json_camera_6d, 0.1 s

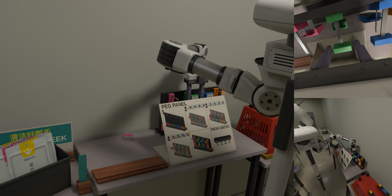R 230 -6 1491, -4 94 34, 90 -11 42, 57. Base. Camera 702, 4 -94 -34
{"arm": {"position": [0.230, -0.006, 1.491], "rotation": [-0.434, -0.324, 0.840, 0.900, -0.112, 0.422], "gripper": 0.057}, "base": [0.000, 0.000, 0.000]}

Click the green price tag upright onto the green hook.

{"arm": {"position": [0.230, -0.009, 1.490], "rotation": [-0.433, -0.323, 0.841, 0.900, -0.113, 0.420], "gripper": 0.057}, "base": [0.000, 0.000, 0.000]}
